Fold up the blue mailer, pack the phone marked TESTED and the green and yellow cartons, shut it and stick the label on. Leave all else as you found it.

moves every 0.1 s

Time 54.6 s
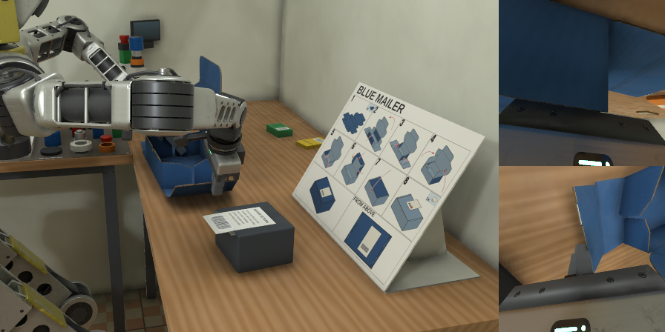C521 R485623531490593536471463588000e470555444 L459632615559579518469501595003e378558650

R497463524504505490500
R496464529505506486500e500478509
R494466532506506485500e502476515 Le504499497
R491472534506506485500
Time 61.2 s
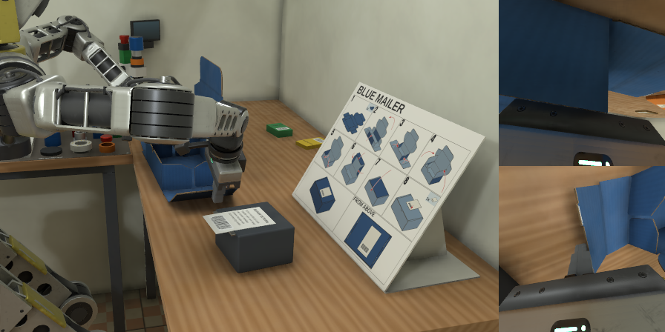C521 R486627529488593535471463588000e470557443 L459632616559579519468500595003e379558649

R496464519502502494500 L499504500500500500500
R498463523504505490500
R497465528505506487500
R494467532505506485500e503477516
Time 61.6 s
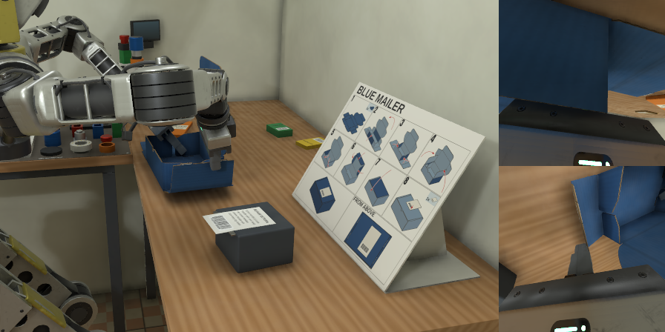C521 R484612539506591540471463588000e471551446 L459632616559579519468501595003e379558649

R490473535506506484500
R488479536506507485500
R487487535505507485500
R488493535505507485513
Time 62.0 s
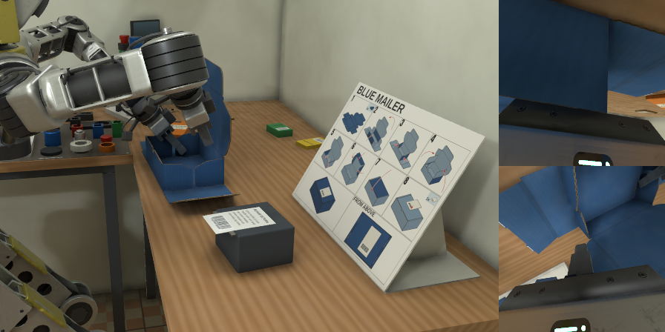C521 R479604555530584545470463588000e473542458 L459632616558579520468500595003e379558649

R490499530505506488500
R492505523504504491540
R494512515502502495529e504502524
R497519510501501499517e504507517
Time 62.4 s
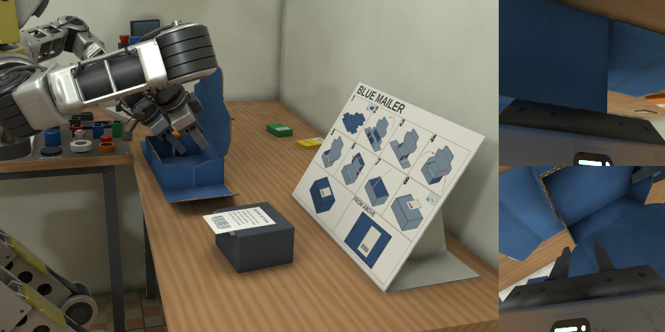C521 R476607564542578547471463588055e476541473 L459632616558579520468500595003e379558649

R499523506e505512511
R498525505500500500500e505514512
R498523505498500499500
R499521504496500499496
